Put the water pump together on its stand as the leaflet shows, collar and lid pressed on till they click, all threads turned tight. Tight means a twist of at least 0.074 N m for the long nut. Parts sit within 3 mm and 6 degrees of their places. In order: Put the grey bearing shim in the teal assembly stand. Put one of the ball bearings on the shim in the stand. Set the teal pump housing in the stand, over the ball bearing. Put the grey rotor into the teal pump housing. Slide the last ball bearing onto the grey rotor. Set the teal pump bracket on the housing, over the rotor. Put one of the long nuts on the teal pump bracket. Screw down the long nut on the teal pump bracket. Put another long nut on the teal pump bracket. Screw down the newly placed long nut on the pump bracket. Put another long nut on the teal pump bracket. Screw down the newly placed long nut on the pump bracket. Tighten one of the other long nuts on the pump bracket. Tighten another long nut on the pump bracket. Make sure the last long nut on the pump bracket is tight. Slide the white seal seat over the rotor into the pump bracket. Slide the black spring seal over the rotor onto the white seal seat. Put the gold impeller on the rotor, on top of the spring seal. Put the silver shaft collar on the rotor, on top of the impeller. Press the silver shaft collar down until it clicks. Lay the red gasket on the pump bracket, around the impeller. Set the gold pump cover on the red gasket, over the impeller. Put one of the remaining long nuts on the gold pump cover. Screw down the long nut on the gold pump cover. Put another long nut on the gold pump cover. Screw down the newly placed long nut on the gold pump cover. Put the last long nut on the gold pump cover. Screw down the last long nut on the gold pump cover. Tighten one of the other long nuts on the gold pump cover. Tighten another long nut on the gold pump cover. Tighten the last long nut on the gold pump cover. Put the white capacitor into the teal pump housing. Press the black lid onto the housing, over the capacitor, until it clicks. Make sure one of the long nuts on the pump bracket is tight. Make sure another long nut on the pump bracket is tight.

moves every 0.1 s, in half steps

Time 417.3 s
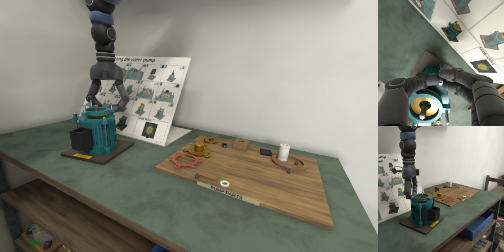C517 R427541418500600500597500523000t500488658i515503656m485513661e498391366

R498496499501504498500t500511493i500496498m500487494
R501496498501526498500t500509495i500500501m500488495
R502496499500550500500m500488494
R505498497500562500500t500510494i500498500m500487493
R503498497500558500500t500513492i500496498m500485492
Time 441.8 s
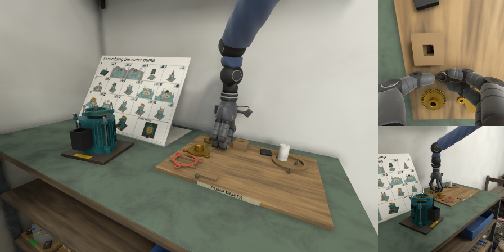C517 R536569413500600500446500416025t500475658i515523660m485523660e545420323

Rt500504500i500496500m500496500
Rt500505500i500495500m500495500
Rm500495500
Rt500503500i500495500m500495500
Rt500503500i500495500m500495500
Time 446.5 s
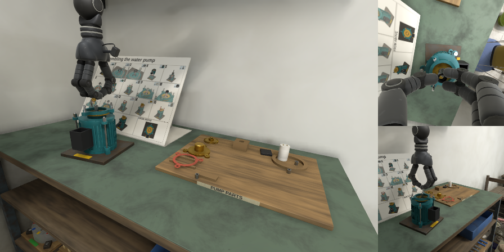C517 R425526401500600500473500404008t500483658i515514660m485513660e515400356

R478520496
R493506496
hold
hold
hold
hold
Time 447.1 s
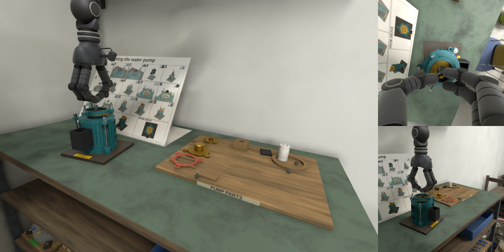C517 R423528400500600500473500404008t500483658i515514660m485513660e513403357

hold
R498498499
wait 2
R498500499494498500500
R498502499488498499500
R498502499484500497500t500502499m500496498
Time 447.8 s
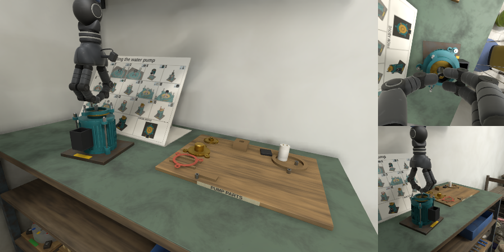C517 R424529400500600496474496404008t500483658i515514660m485513660e511403358

R496502499484502497500
R496502499485500500500
R499502498487500500500t500501500m500498498
R499500498492500500500i500498499
hold
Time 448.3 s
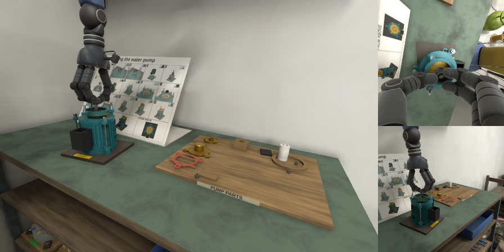C517 R424530400500599484473484405008t500482659i515514660m485513660e507404361

hold
Re485456510
hold
R498496501
R499504498t500502499m500498499
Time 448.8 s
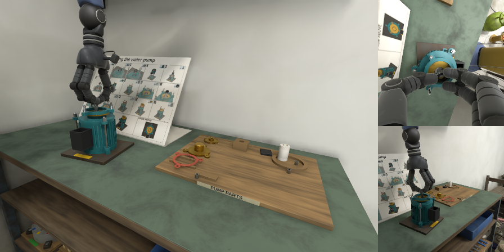C517 R423530400501599483473484405009t500482659i515514660m485513659e504398362

R501504498
R499504498
R498506499
R496508499
R496506499
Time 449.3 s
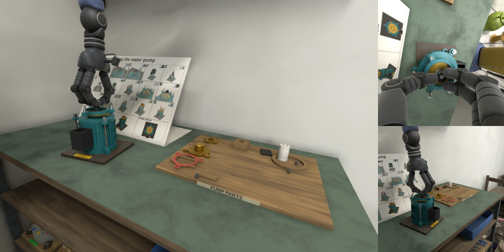C517 R424532400500599483473484405009t500482659i515514660m485513660e504400362

hold
R499498498
hold
hold
hold
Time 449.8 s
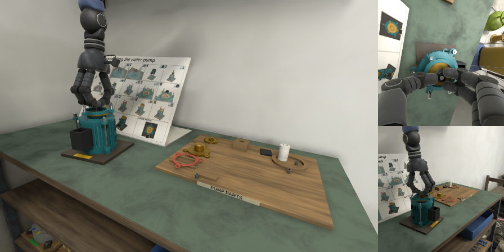C517 R424533400500599483473484405009t500482659i515514660m485513660e505400362

R498500499506500500500
R497500497513500500500
R497500495515500500500
R499500496515500500500
R497500497515500500500
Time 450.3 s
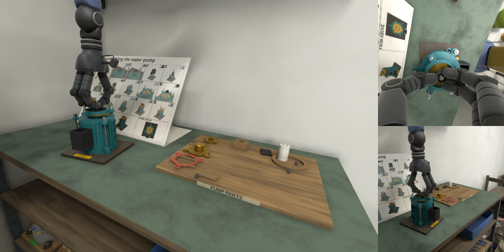C517 R424533400500600495473495404008t500482659i515514660m485513659e508400360

R497502497514500502500
R499506498510500501500
R499510498
hold
hold
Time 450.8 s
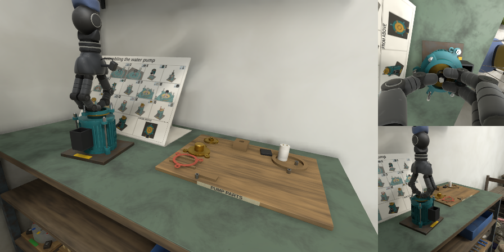C517 R424535400500600500473500404009t500482659i515514660m485513660e510402359

R496498499
hold
hold
Rm500499500
Rt500501500i500499500
Rt500499500i500501500m500501500
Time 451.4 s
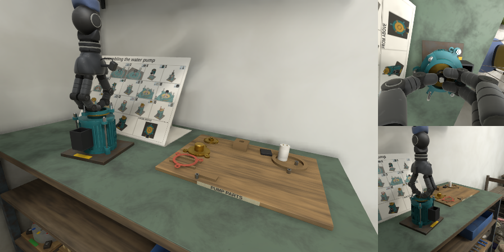C517 R424535400500600500473500404009t500482659i515514660m485513660e510402359

Rt500498500i500502500m500502500
Rt500496500i500504500m500504500
Rt500496500i500506500m500506500
hold
hold
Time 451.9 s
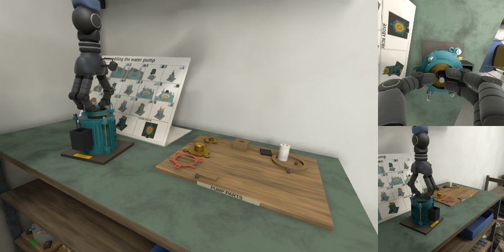C517 R423535400500600500473500404019t500478659i515519660m485519660e510402359

hold
Rm500501500
R501492498t500498500i500502500m500503500
R516462496m500503500
R538434497500502500500t500499500m500503500
R579434494500504500500e565450450
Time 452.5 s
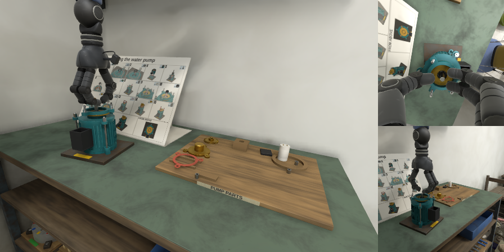C517 R427528400500600500472500404024t500476659i515522660m485522660e514397356

R609452497500506500500
R627484500498508499500m500499500
R630512503498508499500m500499500
R628524511500508500500e563512435
R626528517501508498500e555510441
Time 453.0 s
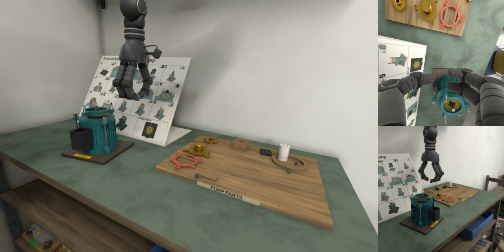C517 R461526401499600500466500406024t500476659i515522660m485523660e535393337

R624526526501508498500e543512452
R624526533501508498500
R618542537501508498500
R610554543501506498500
R606562550502506499500e501538502
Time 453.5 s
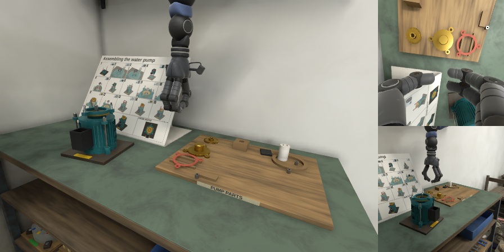C517 R495537410499600499460499409024t500476659i515522660m485523660e542399329

R602568551502508499500e490540512
R597572554502506499500
R589572553502506499500
R567568541
R544556528503504497500
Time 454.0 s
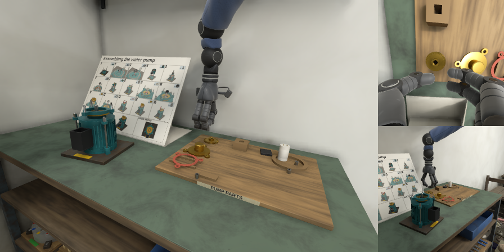C517 R520556424499600499455498411024t500476659i515522660m485523660e538411334

R521532514
hold
hold
hold
hold
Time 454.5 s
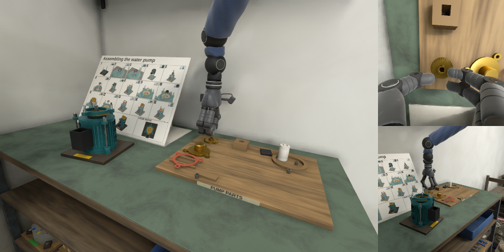C517 R523561426500600500453500411024t500476659i515522660m485522660e536414335

hold
R504516495
R511530493
R507530492
R501518496
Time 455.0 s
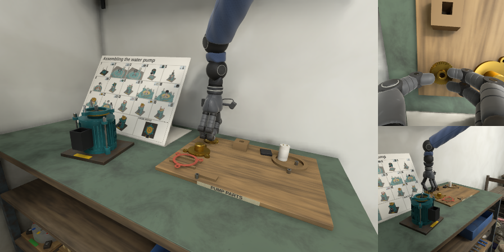C517 R525566425500600500453500412024t500476659i515522660m485522660e536417335

hold
hold
R496496499t500504500i500496500m500496500
Rt500505500i500495500
Rt500505500i500495500m500495500
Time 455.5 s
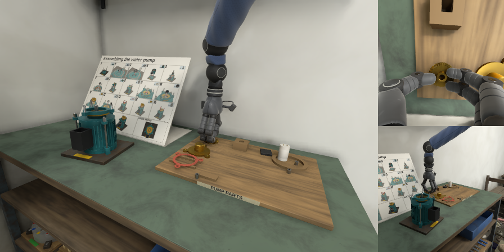C517 R525568425500600500453500412018t500479659i515519660m485520660e535418335

Rt500504500i500495500m500495500
Rt500499500i500495500m500495500
Ri500500499m500495500
Rm500495500
Ri500501499m500495500
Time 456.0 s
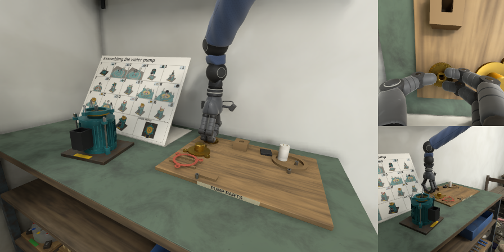C517 R525568425500600500453500412013t500479659i515517660m485513660e535418335

Rm500495500
R499496498m500495500
Rt500503499i500499500m500500499
Rt500504498i500498499m500500499
hold
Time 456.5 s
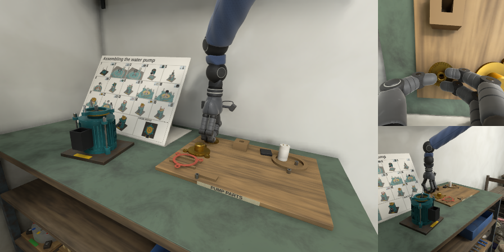C517 R525568425500600500453500411009t500481658i515517660m485509659e535418335

Rt500503499i500497499
Rt500503499m500499499
R498494499t500504499i500496499m500498499
R498492499
R497488497i500495498
R497486497t500502500
R499480498m500500501
